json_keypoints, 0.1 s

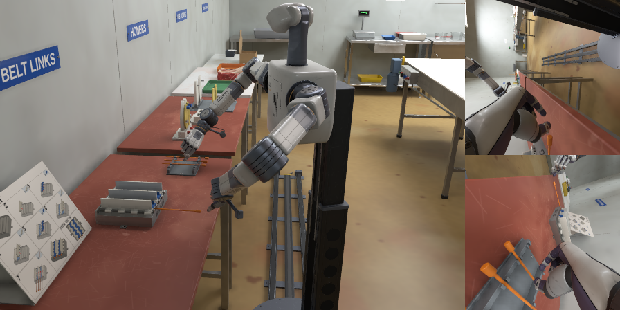R 417 -450 66, 53 -17 -83, 31 95 0, 7, tips 15 31 124, 15 63 125, 6 43 74, -10 40 66, -21 40 59. L 377 63 57, 47 -49 -73, 72 70 0, 4, tips 15 -33 124, 15 -61 125, 6 -43 74, -10 -40 66, -21 -39 59. Base. Camera 610 1558 848, -19 -91 -36, -98 20 0
{"right": {"points": [353.4, -429.7, 165.5, 413.0, -463.4, 66.0, 421.4, -437.4, 65.9], "thumb": [14.8, 30.9, 124.3], "index": [15.3, 63.1, 125.0], "middle": [6.1, 43.3, 74.3], "ring": [-9.9, 40.1, 65.8], "little": [-21.3, 39.5, 59.1]}, "left": {"points": [319.8, 122.6, 144.6, 385.4, 71.9, 57.0, 368.1, 55.1, 57.1], "thumb": [15.0, -33.1, 124.3], "index": [15.4, -61.0, 125.2], "middle": [6.4, -43.4, 74.1], "ring": [-9.7, -40.1, 66.1], "little": [-21.2, -39.4, 59.3]}, "base": [0.0, 0.0, 0.000]}

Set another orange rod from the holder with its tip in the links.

{"right": {"points": [353.5, -429.8, 165.3, 413.0, -463.7, 65.8, 421.5, -437.4, 65.8], "thumb": [14.6, 30.5, 124.3], "index": [15.6, 62.9, 124.8], "middle": [5.7, 43.4, 73.9], "ring": [-10.0, 40.1, 65.5], "little": [-21.8, 39.6, 58.6]}, "left": {"points": [319.3, 122.6, 142.3, 384.7, 71.9, 54.5, 367.4, 55.2, 54.6], "thumb": [15.6, -32.4, 124.3], "index": [15.1, -61.2, 125.2], "middle": [6.3, -43.5, 73.9], "ring": [-9.8, -40.3, 66.1], "little": [-21.2, -39.5, 59.9]}, "base": [-0.1, -0.1, 0.000]}
